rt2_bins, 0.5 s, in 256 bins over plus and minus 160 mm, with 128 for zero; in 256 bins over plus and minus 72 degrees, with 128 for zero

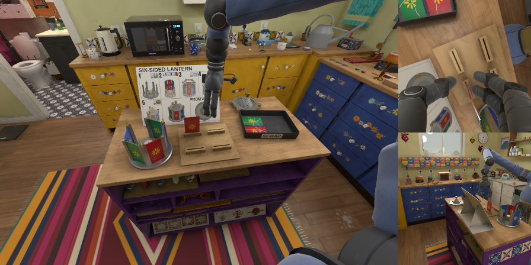R 687 -181 157, -7 3 -100, -89 45 8, 31, tips 0 -28 177, 15 26 178, -15 26 178. Camera 138 -20 554, 72 -13 -68, -18 -98 0

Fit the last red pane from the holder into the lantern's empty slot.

0 134 196 134 124 121 168 203 128 128 128 128 128 128 128 128 128
